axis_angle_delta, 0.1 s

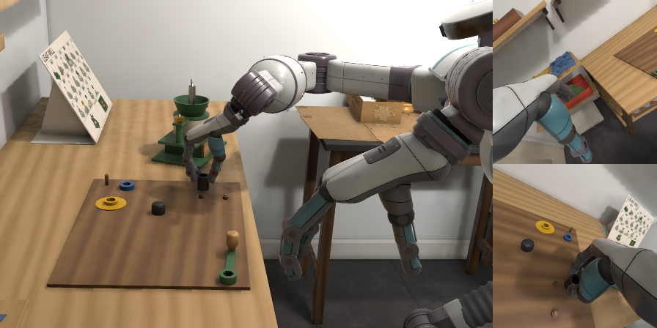R 739 -200 57, 0 0 -100, 91 -42 0, 20, tips 21 37 153, 34 77 155, 9 79 154. L 546 602 289, 0 0 -100, -100 0 0, 119, tips 21 13 152, 30 -130 154, 6 -130 154. Base. Camera 714 1248 665, -5 -93 -37, -100 4 5

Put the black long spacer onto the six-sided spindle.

right position: 0.0 -0.2 2.4; gripper: 0.6; thumb: 0.1 1.3 -0.4; index: -0.1 -0.8 -0.2; middle: 0.0 -0.6 -0.2
left position: 0.0 0.0 0.0
base: 0.0 0.0 0.0
